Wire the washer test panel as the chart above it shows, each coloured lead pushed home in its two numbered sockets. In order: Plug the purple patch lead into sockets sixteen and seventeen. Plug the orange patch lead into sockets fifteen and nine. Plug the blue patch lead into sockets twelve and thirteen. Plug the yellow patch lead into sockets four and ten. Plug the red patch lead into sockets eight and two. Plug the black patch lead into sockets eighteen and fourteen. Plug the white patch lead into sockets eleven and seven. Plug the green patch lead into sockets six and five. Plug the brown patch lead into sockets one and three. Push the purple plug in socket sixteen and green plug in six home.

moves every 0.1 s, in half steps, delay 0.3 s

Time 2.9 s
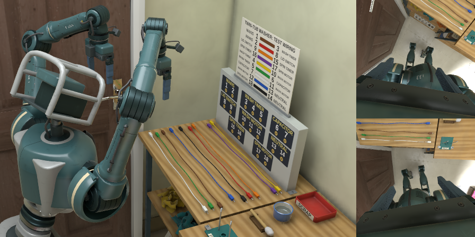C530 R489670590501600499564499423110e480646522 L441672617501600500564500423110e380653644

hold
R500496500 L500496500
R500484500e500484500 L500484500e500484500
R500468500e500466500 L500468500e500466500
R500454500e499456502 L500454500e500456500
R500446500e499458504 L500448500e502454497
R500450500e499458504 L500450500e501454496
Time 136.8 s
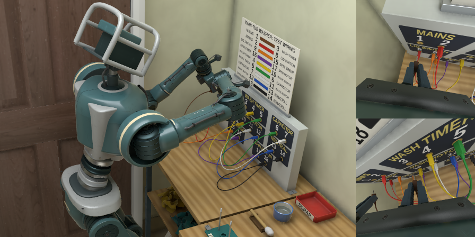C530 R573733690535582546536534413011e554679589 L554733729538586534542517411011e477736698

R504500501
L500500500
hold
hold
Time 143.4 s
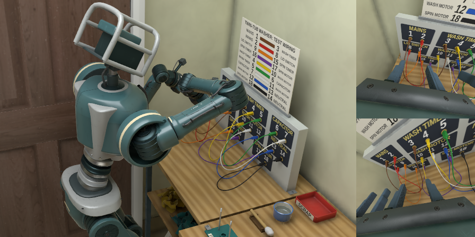C530 R547723674550568553546532417047e553666581 L533724706574553541545507411050e454759688

R574484432483500510500 L546550466470506498500
R576494433487502508500 L543554476475504497500
R580508437489502505500 L542560492481502499500
R583518440492500504500 L540564501486502500500
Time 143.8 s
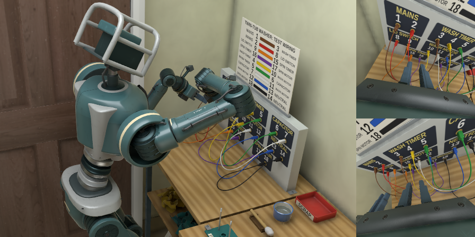C530 R560718661545578544543525413020e557663565 L542733698576560526542486410020e458762679

R581522447492500504500 L540566506488502499500
R576524450493502503500e505516462 L540564506490502498500
R566526465496502502500 L543564505491502499500
R553526480 L544562504
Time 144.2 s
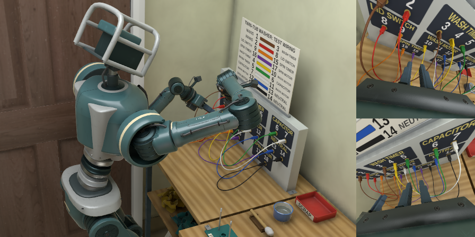C530 R578719647541583537541520411020e560667551 L552746695577563514540471413020e458764674

R542530492 L547562503
R537530499498500499500 L545560505
R533528501 L544558506
R530526502 L541552504
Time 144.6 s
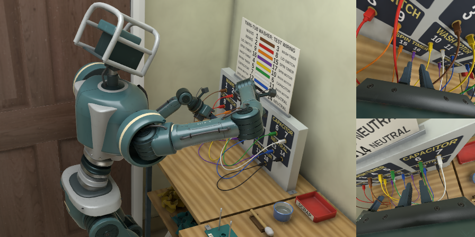C530 R592724639539585535540518410020e561671546 L561760696577563509538466414020e458764671

R523520502 L530538502
R513512502 L518524503
R504504501 L509512501
hold
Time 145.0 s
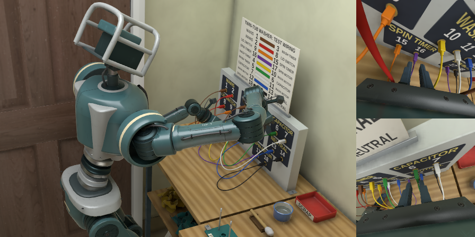C530 R600731639540585534540517410020e562675547 L571773697577563509538466414020e461763670

hold
hold
R500500500
hold
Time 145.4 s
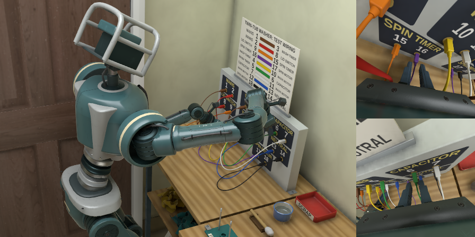C530 R601732639540585534540517410020e563676548 L574776697577563509538466414020e462763670

hold
hold
hold
hold
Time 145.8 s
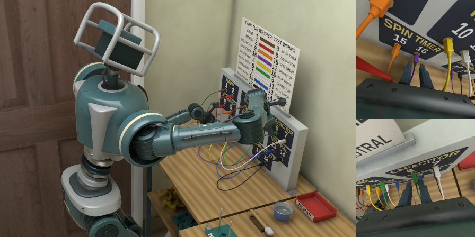C530 R601732639540585534540517410020e562676548 L574776697577563509538466414020e462763670

hold
R505504503 L505502503
R511508505 L513504506
R516512509 L520506506
R518512510 L521508505
R517510507 L518508505
R511508505 L515506506
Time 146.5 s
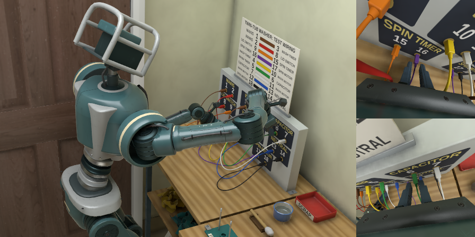C530 R602733640540585534540517410020e563677549 L575777698577563509538466414020e463762670

R505504503
hold
hold
R500500500500500500480 L500502500500500500480
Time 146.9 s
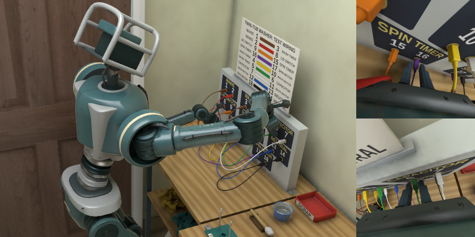C530 R606735641540585534540517410020e563678551 L579778699577563509538466414020e467760671

hold
hold
hold
R503500499
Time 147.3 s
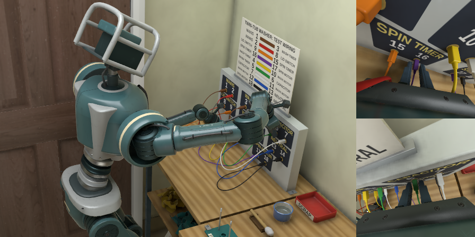C530 R606735642540585534540517410015e563679551 L579778699577563509538466414017e467760671

R506500502 L505500503
R512500504 L510500507
R515500506 L513500506
R517500507 L514500507
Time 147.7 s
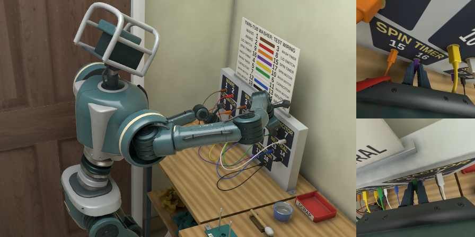C530 R606735642540585534540517410011e563679551 L579778699577563509538466414011e467760671

R515502506
R514502505 L510500507
R509502504 L507500505
R504502501 L502500501
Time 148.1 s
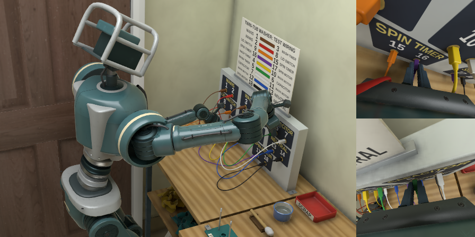C530 R606735642538586533540517410011e563679552 L579778699577564509538466414011e468759671

hold
hold
R504500501501500498510 L502500501500500500510
R504500501501500498509 L502500501500500500509
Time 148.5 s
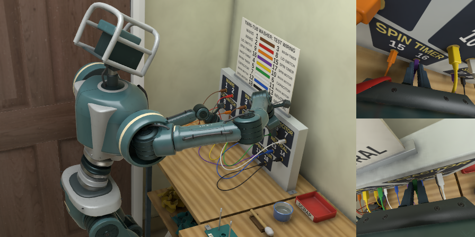C530 R606735642539586534540517410011e563679552 L579778699577563509538466414011e467760671

hold
hold
hold
R496498499 L496498499
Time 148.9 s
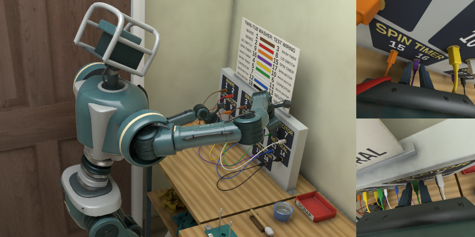C530 R607735642540585534540517410020e563679551 L580778699577563509538466414020e467760671

R491494496 L487494498
R482486490 L473486493
R476478486 L462476491
R471476485 L455460491
R473476486 L451446493
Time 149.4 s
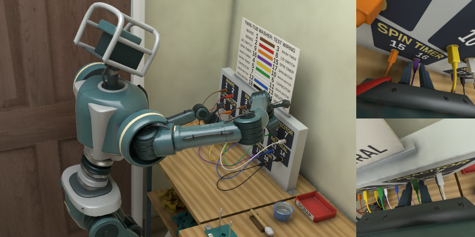C530 R606735641540585534540517410020e563678551 L578778699577563509538466414020e466760671

R474474489499500502500 L449438494
R472476488e493480483 L447432495500500500500
R469476488501500498500e493482483 L449428494503500499500
R463476487502500497500e492482477 L449426494504500501500
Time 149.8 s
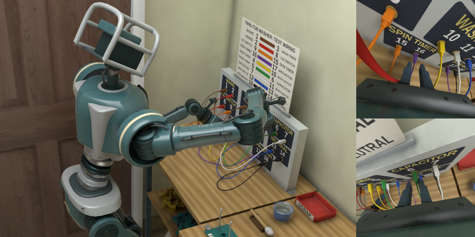C530 R600730638540585534540517410020e562675546 L569769697577563509538466414020e460764671

R455476484503500492500 L449422494507498500500
R445476481505500489540 L447418495512498501540
R437480478507500486500 L447420492513498502500
R432482479507500483500 L447422492512498501500
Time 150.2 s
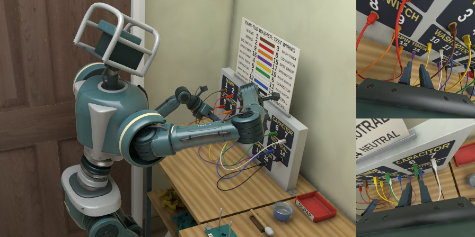C530 R593725636541584535540518410020e561672542 L557754696577563511538468414020e457765672

R428486477507500483500 L445430491
R428490477507500483500 L447442492504500501500
R444494483506500487500 L459460493502500501500
R465498490503500492500 L475476495
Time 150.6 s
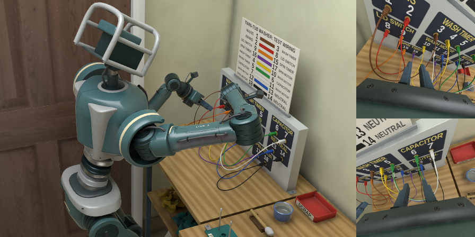C530 R579720631550578539542517411038e558669535 L545737694577562517540475412020e458763677

R485500494 L490490498
hold
L500500500
R502500501500500500500
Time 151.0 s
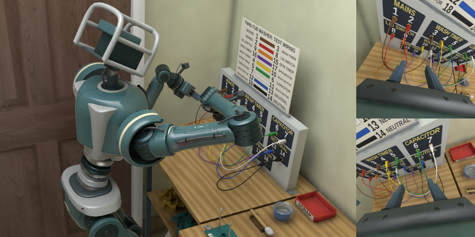C530 R567718627557570542544517412060e557668533 L536728693576562519540477411055e460761679

hold
hold
hold
hold
